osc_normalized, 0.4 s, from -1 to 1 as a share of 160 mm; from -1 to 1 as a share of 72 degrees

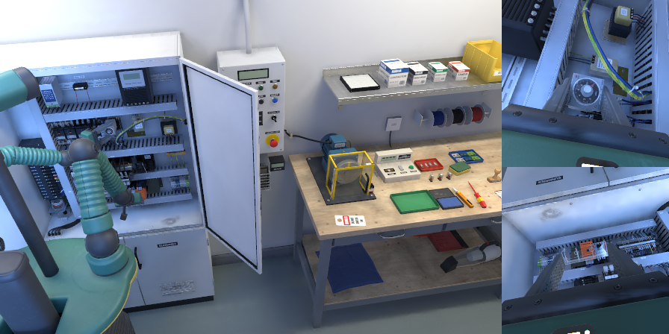R 519 -172 1020, 66 9 -74, -14 99 0, 74. L 736 -85 1298, 84 -54 1, 1 0 -100, 47. Base. Camera -888 -684 2259, 80 -3 -60, -6 -100 -3

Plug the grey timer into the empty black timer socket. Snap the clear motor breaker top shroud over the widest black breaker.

[0.000, 0.000, 0.000, 0.000, 0.000, 0.000, -0.26, 0.109, -0.002, -0.122, 0.000, 0.000, 0.000, 0.31, 0.000, 0.000, 0.000]
